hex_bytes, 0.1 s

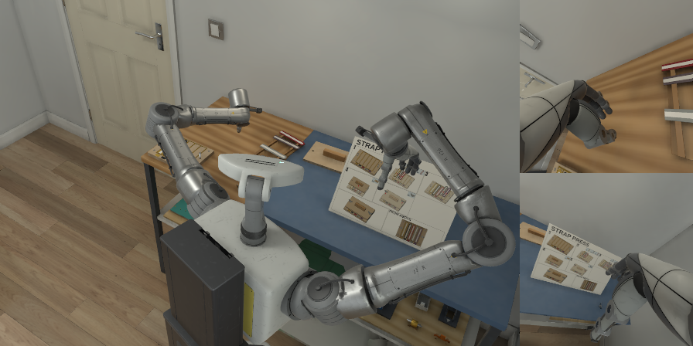R 413 854 1008, -1 100 -1, 77 1 64, 104, tips 9 -10 133, 25 112 135, 7 113 135, -11 113 131. L -45 1156 1666, -8 100 2, -2 2 -100, 30, tips 15 -28 134, 25 -74 136, 7 -73 135, -10 -43 71. Base. Camera 1258, 2 65 76, 100 -4 0

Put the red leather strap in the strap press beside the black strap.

8008008008008008000008008008008008008008008008008008008009417747EC814825924B7B800800800800800800800800800800800800800800800
